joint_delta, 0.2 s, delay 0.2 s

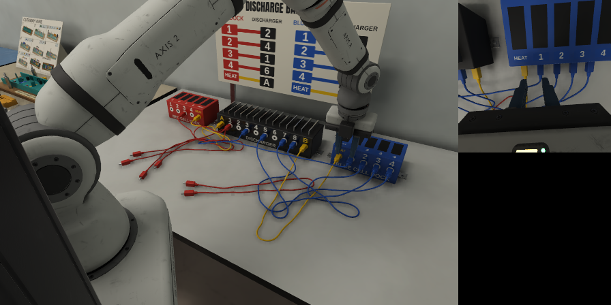R joints 69 53 84 6 36 -30, 305 -604 847, 10 -10 -99, -69 -72 0, 26. Torso joints 533. Base. Camera -309 -173 1316, 82 -15 -56, -21 -98 -4

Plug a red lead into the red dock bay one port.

R451433647548452246500 B500500500
